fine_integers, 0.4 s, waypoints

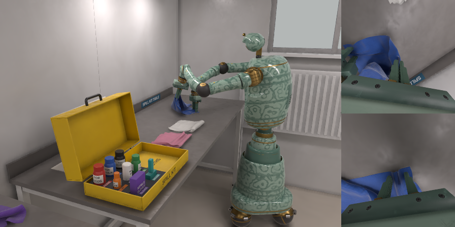R 523 68 14, 0 1 -100, -75 66 0, 32. L 610 211 144, 31 0 -95, 78 57 25, 2. Base. Camera -260 2138 667, 41 -86 -30, -90 -43 -1
52278,6805,1366,-12859,28620,85,3236,60998,21058,14403,13219,25367,2106,194,0,0,0

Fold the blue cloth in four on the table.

52503,6550,1109,-12872,28617,95,2335,61042,21041,14380,13220,25378,2089,2,-1,-19,0
